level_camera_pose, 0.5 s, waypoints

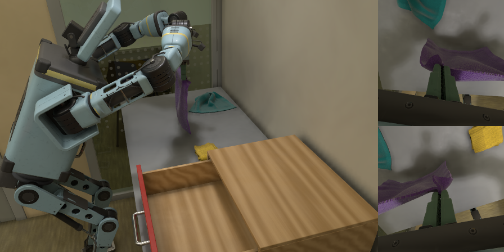R -47 498 1309, -1 100 0, 10 0 -100, 3. L -66 498 1493, -1 100 0, 10 0 -100, 3. Base. Camera 793, -2 50 87, 100 5 0
R488625577499600500510500400003 L483625623499600500510500400003 B500500500

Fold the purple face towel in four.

R497624577500600500535500406002 L480624622500600500535500406000
